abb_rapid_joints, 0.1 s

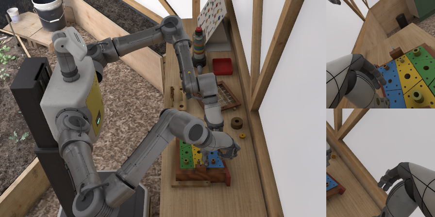R joints 65 85 -32 111 93 -80 24, 612 -384 342, 0 1 -100, 94 34 0, 66, tips 12 10 134, 25 92 135, 7 92 135, -11 43 71. L joints 96 39 -89 103 92 -35 8, 619 -99 132, 3 -5 -100, -22 97 -6, 26, tips 15 -29 134, 25 -71 136, 7 -72 135, -11 -44 71. Torso joints 646. Base. Camera 517 -1117 1268, -7 73 -69, 100 3 -7
T_ROB_R: MoveAbsJ [65.0,85.3,-31.5,110.9,92.7,-80.2,24.4], vmax, fine, tool0;
T_ROB_R: g_MoveTo 65.5;
T_ROB_R: Set_thumb [12.0,10.1,133.8];
T_ROB_R: Set_index [25.2,91.9,135.4];
T_ROB_R: Set_middle [6.7,91.8,135.0];
T_ROB_R: Set_ring [-10.9,43.5,71.1];
T_ROB_L: MoveAbsJ [96.1,38.6,-89.2,103.2,91.6,-34.5,8.5], vmax, fine, tool0;
T_ROB_L: g_MoveTo 26.2;
T_ROB_L: Set_thumb [15.1,-29.3,134.1];
T_ROB_L: Set_index [25.5,-71.4,135.6];
T_ROB_L: Set_middle [7.0,-71.9,135.1];
T_ROB_L: Set_ring [-10.7,-43.8,70.5];
Set_torso [646.5];
Set_base [0.0,0.0,0.0];

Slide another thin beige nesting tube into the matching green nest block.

T_ROB_R: MoveAbsJ [65.0,85.4,-31.5,110.8,92.7,-80.2,24.3], vmax, fine, tool0;
T_ROB_R: g_MoveTo 65.8;
T_ROB_R: Set_thumb [11.5,9.8,133.8];
T_ROB_R: Set_middle [6.7,92.0,135.0];
T_ROB_R: Set_ring [-10.9,43.6,70.8];
T_ROB_L: MoveAbsJ [91.8,45.2,-83.8,104.2,104.3,-40.9,-12.9], vmax, fine, tool0;
T_ROB_L: g_MoveTo 26.4;
T_ROB_L: Set_thumb [15.6,-29.3,134.2];
T_ROB_L: Set_index [25.2,-71.3,135.6];
T_ROB_L: Set_middle [7.0,-72.0,135.0];
T_ROB_L: Set_ring [-10.7,-43.8,71.4];
Set_base [-0.1,0.2,0.0];
